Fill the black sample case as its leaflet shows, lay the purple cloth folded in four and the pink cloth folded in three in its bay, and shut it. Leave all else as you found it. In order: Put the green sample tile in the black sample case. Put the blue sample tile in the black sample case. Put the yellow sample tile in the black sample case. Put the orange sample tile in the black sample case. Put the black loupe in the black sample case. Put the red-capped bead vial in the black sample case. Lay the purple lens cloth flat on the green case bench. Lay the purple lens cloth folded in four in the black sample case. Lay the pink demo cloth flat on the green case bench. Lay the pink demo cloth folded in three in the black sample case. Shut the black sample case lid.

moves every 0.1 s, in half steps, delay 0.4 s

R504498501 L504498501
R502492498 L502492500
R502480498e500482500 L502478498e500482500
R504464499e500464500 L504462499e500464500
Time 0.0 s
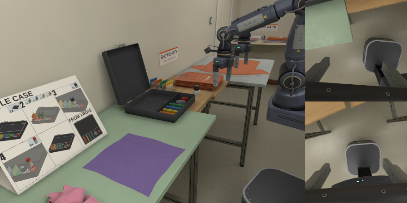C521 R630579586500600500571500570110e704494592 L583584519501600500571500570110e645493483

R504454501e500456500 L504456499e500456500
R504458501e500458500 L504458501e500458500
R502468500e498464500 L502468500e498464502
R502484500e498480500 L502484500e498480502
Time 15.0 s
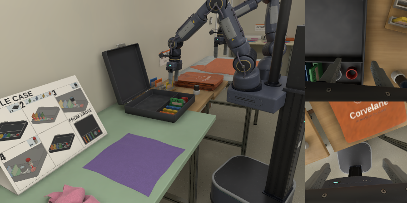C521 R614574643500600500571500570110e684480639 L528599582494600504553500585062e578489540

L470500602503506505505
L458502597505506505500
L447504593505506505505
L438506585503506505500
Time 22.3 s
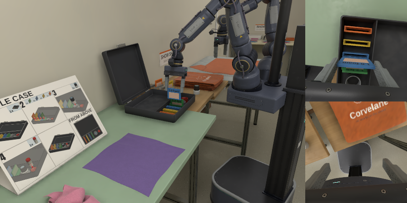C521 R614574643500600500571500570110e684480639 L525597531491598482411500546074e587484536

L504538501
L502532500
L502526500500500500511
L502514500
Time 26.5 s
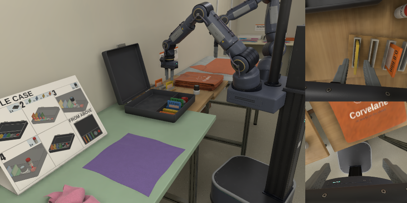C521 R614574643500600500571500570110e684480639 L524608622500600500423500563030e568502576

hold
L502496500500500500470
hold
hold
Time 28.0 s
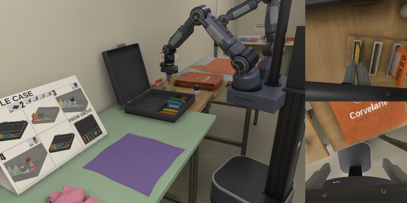C521 R614574643500600500571500570110e684480639 L524615621500600500423500563005e566505578

L500430463500514500500
L500456443500526500500
L499482422498532500500
L498496414498534500500
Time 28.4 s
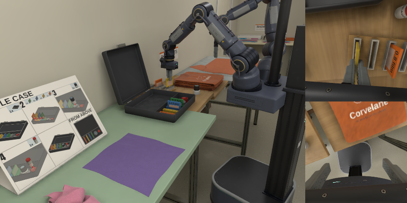C521 R614574643500600500571500570110e684480639 L524605621500600500423500563005e569500575

L497502411500536500500
L497502409500536500500
L500502408500536500500
L500502408498536500500
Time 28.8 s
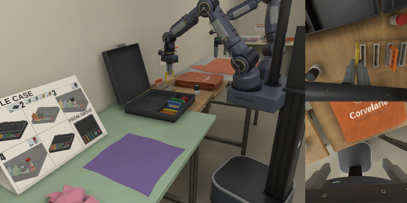C521 R614574643500600500571500570110e684480639 L524595609500600500434500575005e572493563

L497500409498536500500
L497500409500536500500
L499502410500534500500
L499502410498534502500
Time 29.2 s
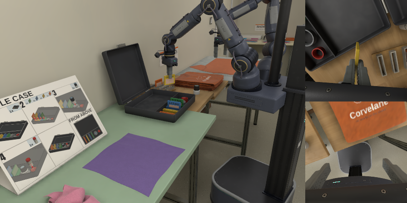C521 R614574643500600500571500570110e684480639 L523596589500600501457499590005e574490551

L499500412498536502500
L499500412500536500500
L497502409500536500500
L499502410500536500500
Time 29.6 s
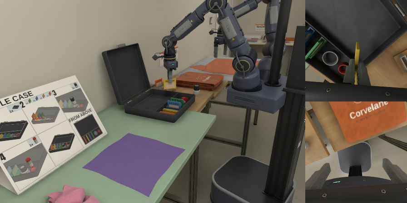C521 R614574643500600500571500570110e684480639 L522596569500600501483499599005e577489541

L500500408498536500500
L499500412498534500500
L499500420500532502500
L499500428500530502500
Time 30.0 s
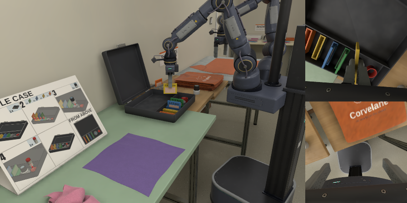C521 R614574643500600500571500570110e684480639 L522597550500600501510499599005e580488534

L501500449498522500500
L501500466498514500500
L502498482
L501498494500502500500
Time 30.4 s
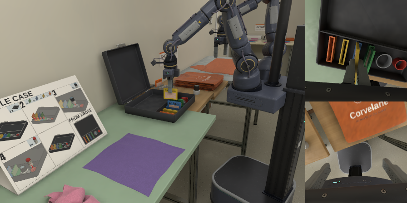C521 R614574643500600500571500570110e684480639 L521598530500600501536499593005e581488530

hold
L504498501
hold
hold
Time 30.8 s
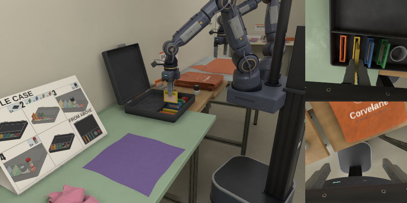C521 R614574643500600500571500570110e684480639 L520598522500600500546500589005e581489529

hold
L504498501
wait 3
L504516501
L504534501
L502544498500500502500
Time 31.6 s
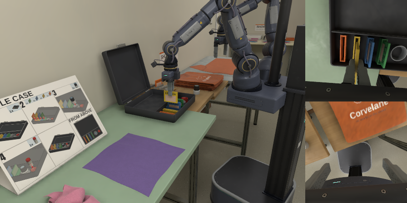C521 R614574643500600500571500570110e684480639 L521598522501600500547500589005e581489529

L502544498
L502542500
L502536500e477516491
L504530501
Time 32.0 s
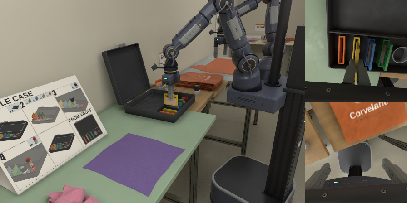C521 R614574643500600500571500570110e684480639 L521603522501600500547500589005e578490529

L504524501502500500517
L502514500
hold
hold
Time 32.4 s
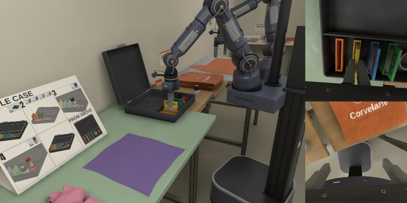C521 R614574643500600500571500570110e684480639 L521612522500600500547500589005e573494528

hold
hold
hold
hold
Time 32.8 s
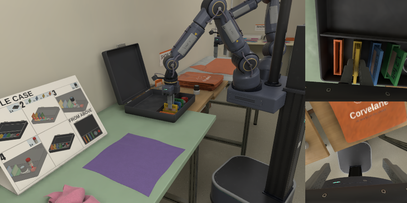C521 R614574643500600500571500570110e684480639 L521615522500600501547499588019e570496527

L504476501
L503450503
L501430513500496502500
L498426526500492502500
L496450554500482500500
L492478582500472498503
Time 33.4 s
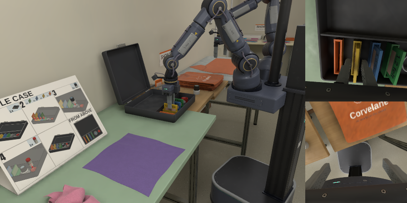C521 R614574643500600500571500570110e684480639 L521613522500600501547499588022e572495527

L491496596500466498500
L491500598500464500500
L490502602500464500500
L490502602500466500500
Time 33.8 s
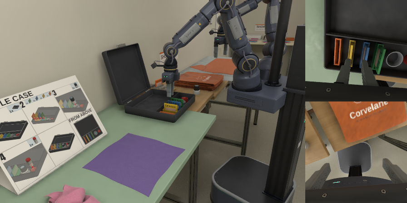C521 R614574643500600500571500570110e684480639 L520600529499600500540500592022e579489529

L490502602502466500500
L490502602502464500500
L490502600500464500500
L491502598500466502503
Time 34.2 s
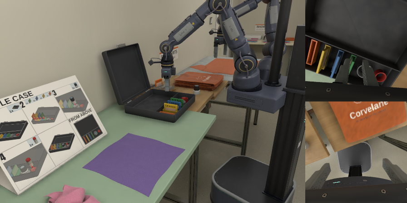C521 R614574643500600500571500570110e684480639 L517600550500600500515500599025e576490536

L490502600502466502500
L490502602502464500500
L490502602502464500500
L491502598500466500500
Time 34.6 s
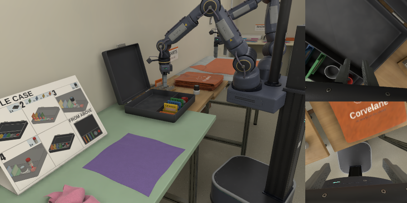C521 R614574643500600500571500570110e684480639 L514601572500600499488501599025e570493546

L491502598500466500500
L490502602500466500500
L490502602502466500500
L489502596502466502503
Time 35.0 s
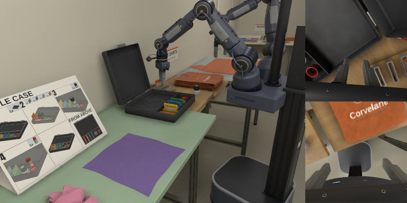C521 R614574643500600500571500570110e684480639 L511602595500600500462500593028e566498560

L491502590500468502500
L494500576500474500500
L496500556502480500500
L496500538502486500500
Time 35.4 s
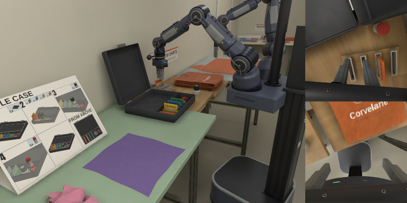C521 R614574643500600500571500570110e684480639 L509602617500600499440501580028e563505575

L498498518
L501498504
hold
hold
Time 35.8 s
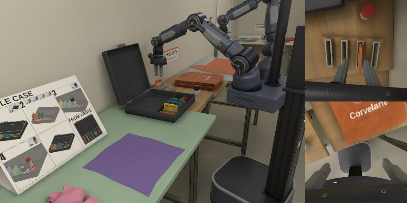C521 R614574643500600500571500570110e684480639 L507603634500600499425501566031e562514587

hold
hold
L500500498
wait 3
L502512498
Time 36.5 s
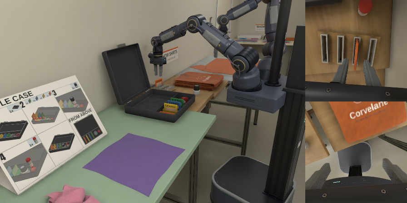C521 R614574643500600500571500570110e684480639 L506603637500600500423500564031e562516589

L502528498500498500500
L504540501
L504542501
L504536499
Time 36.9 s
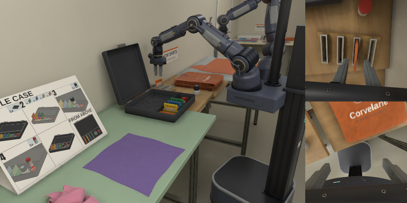C521 R614574643500600500571500570110e684480639 L506604636500600500423500564031e562516589

L502524498
L502510500
L502502500502500502500
hold
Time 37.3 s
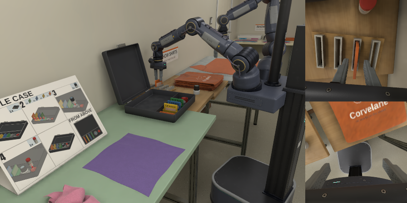C521 R614574643500600500571500570110e684480639 L506612637500600499423501563031e561519591

L502496498500500500469
hold
hold
hold
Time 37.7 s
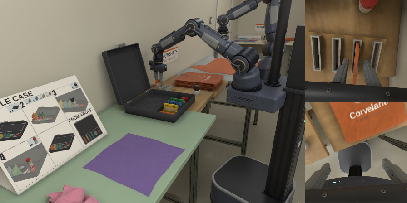C521 R614574643500600500571500570110e684480639 L507615637499600500423500563031e560520591

hold
hold
hold
hold
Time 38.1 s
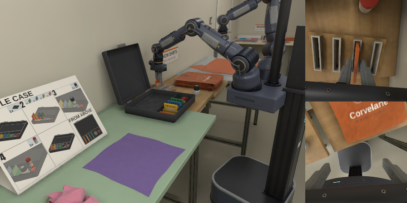C521 R614574643500600500571500570110e684480639 L507615637500600500423500563010e560520591

L502476498
L502450498
L502426492
L504414482500502500500
L507428457500512500500
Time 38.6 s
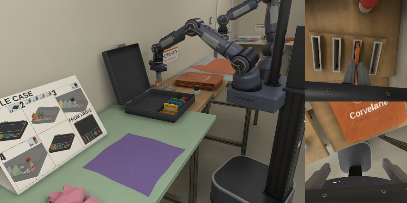C521 R614574643500600500571500570110e684480639 L507614637500600500423500563005e560520591

L508456428500524500500
L508482410500530500500
L510496400500532500500
L511502396498534500500
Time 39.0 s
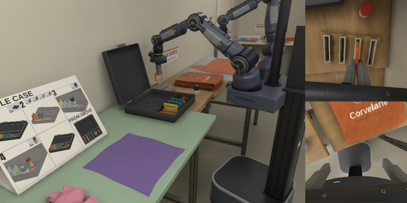C521 R614574643500600500571500570110e684480639 L507598634499600500424499565005e563513587

L510502398498532500500e503474429
L510500398500532500500
L510500398500532500500
L510500400498532500500
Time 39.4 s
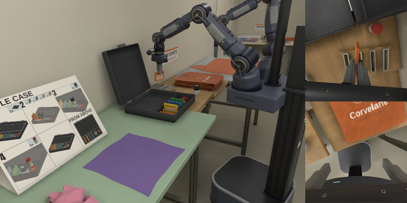C521 R614574643500600500571500570110e684480639 L508595614499600501440499580005e565502574

L509502395498532500500
L509502395500532500500
L510500400500532500500
L511500396498534500500
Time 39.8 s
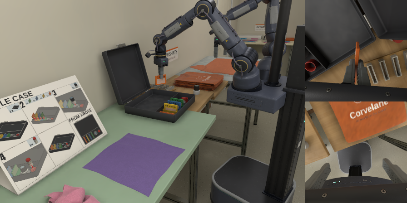C521 R614574643500600500571500570110e684480639 L510596592499600501462499592005e567496558

L510500398498532500500
L511500396500532500500
L510500400500532500500
L508502397498534502500
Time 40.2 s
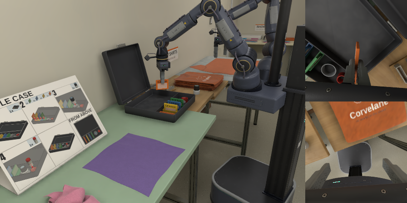C521 R614574643500600500571500570110e684480639 L512596569500600501486499599005e571493545

L510502400498532502500
L512500400500532500500
L512500400500532500500
L508500408498530500500
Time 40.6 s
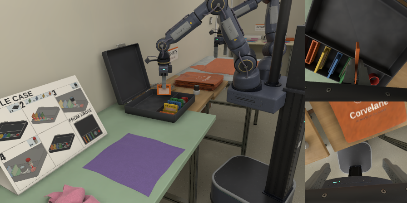C521 R614574643500600500571500570110e684480639 L513597546500600501511499599005e575491536

L507500422498526500500
L507500440500520500500
L507498459500512500500
L504498480498506502500
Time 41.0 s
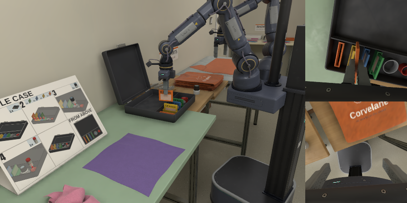C521 R614574643500600500571500570110e684480639 L515598524500600501534499594005e577491530

hold
L502498500500500500500
hold
hold
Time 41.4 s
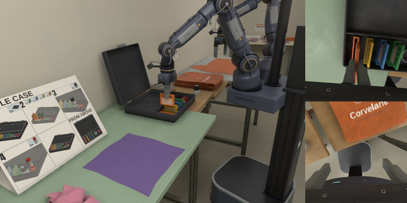C521 R614574643500600500571500570110e684480639 L516598513500600500546500589005e577492527

hold
hold
L503496503
hold
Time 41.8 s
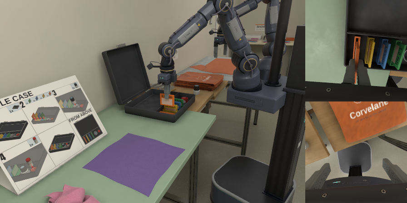C521 R614574643500600500571500570110e684480639 L516598512500600500546500589005e577492527

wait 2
L504516499
L504534499
L504542501500502500500
L504542501
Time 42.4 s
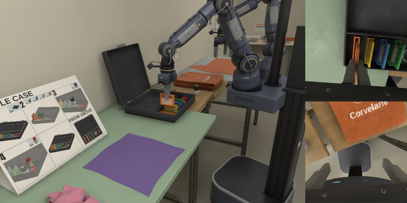C521 R614574643500600500571500570110e684480639 L516598513500600500546500589005e577492527

L504540499
L504536499
L504532501
L502526500500500502517
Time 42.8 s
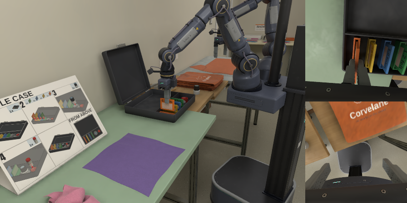C521 R614574643500600500571500570110e684480639 L516606513500600500547500588005e574494526

L502512500
L504502501502500500500
hold
hold
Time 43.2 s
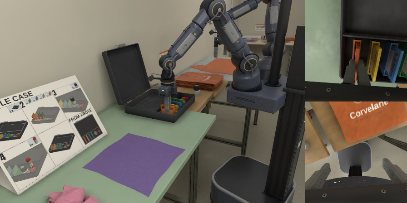C521 R614574643500600500571500570110e684480639 L516614513500600500547500588005e569498526

hold
hold
hold
L502476500
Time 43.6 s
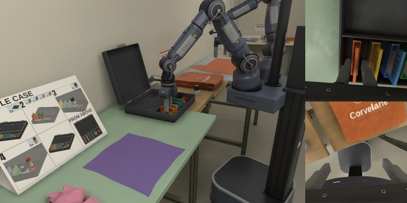C521 R614574643500600500571500570110e684480639 L516615513500600500547500588022e568499526

L504452501
L510428510
L517422526500500500506
L532448552
L547480576500500500510
L553498585
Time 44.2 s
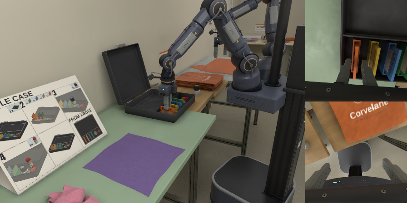C521 R614574643500600500571500570110e684480639 L516610513499600500547500588022e571496526

L553502585500500500504
L553502587
L552502589500500498504
L553502587
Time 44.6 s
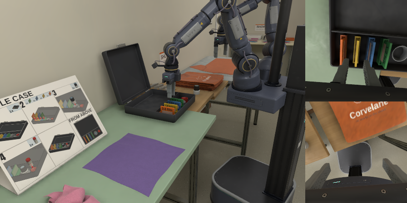C521 R614574643500600500571500570110e684480639 L522599524499600500547500588032e582489529

L553502587500500500504
L555502588
L553502585502500500504
L553502587
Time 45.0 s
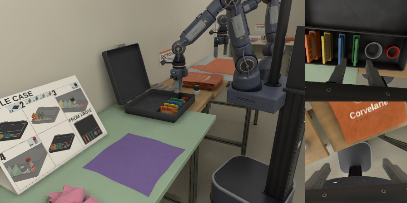C521 R614574643500600500571500570110e684480639 L533600543500600500547500588040e587486530

L551502585500500498504
L555502588
L553502585502500500504
L553502585502500500500
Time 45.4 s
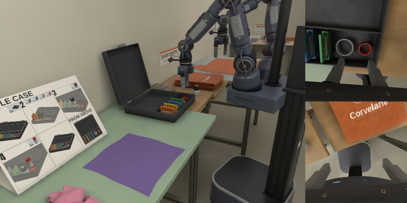C521 R614574643500600500571500570110e684480639 L544601562499600500547501588048e589485532

L551502585500500500503
L546502578
L540502568
L531500548502500498500
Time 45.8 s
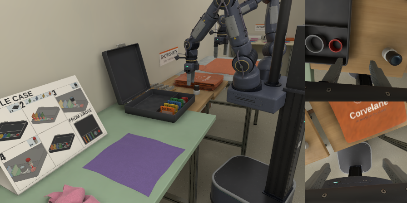C521 R614574643500600500571500570110e684480639 L555602581500600500547501588056e586485538

L522500531
L513500517
hold
hold
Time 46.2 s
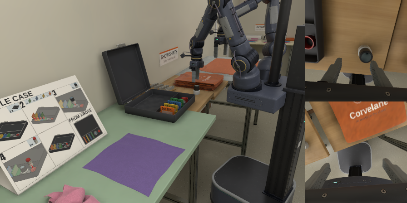C521 R614574643500600500571500570110e684480639 L565603598499600499547501588059e582486548

hold
hold
L500498498
hold
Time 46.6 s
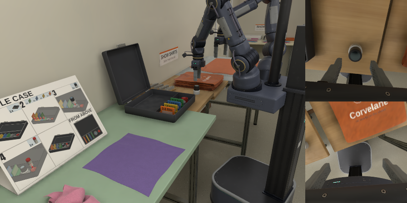C521 R614574643500600500571500570110e684480639 L568603603500600500547500588059e581487551

L501500496
hold
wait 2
L502516500e484508509
L502536500
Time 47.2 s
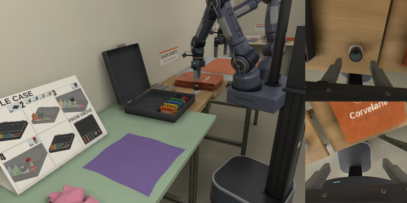C521 R614574643500600500571500570110e684480639 L568603602500600500547500588059e581487551

L500548498
L500550498
L502542498
L502528500
R502498498 L502514498
